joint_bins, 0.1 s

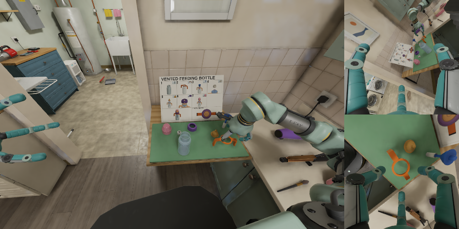R joints 40 71 -35 131 -157 125 -101, 400 -394 129, 27 -13 -95, 24 -95 20, 80, tips 0 -48 147, 41 24 146, -41 24 147. L joints 49 88 -47 113 -23 61 147, 402 264 357, 23 -97 -7, -91 -19 -37, 142, tips 0 82 147, 71 -41 147, -71 -41 147. Torso joints 405. Base. Camera 105 -20 592, 73 -19 -66, -25 -97 0

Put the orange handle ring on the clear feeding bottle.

131 125 125 119 132 130 122 144 128 128 128 128 128 128 128 128 128 128 128 128 128 128 128 128 255 128 128 128 128 128 128 128 128 128 128 128 128 128
